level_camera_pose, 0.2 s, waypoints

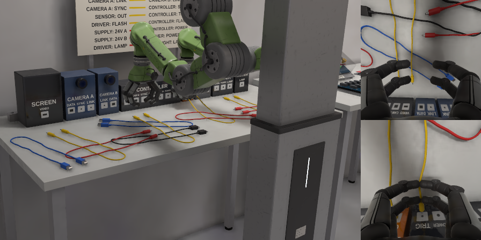R 34 516 1909, -1 100 0, -84 0 -54, 0, tips 18 -9 131, 18 5 131, -18 8 131, -18 -9 130. L -127 466 1633, 0 100 0, -81 0 -59, 40, tips 18 28 130, 18 -27 130, -18 -27 130, -18 27 130. Base. Camera 551, 1 30 95, 100 -2 0
R509629727499600500416500446000t500500500i500500500m500500500r500500500 L468617658500600500419500441040t500500500i500500500m500500500r500500500 B500500500

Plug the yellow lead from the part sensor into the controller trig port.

R508629728499600500416500446000t500506497i500491495m500493496r500507496
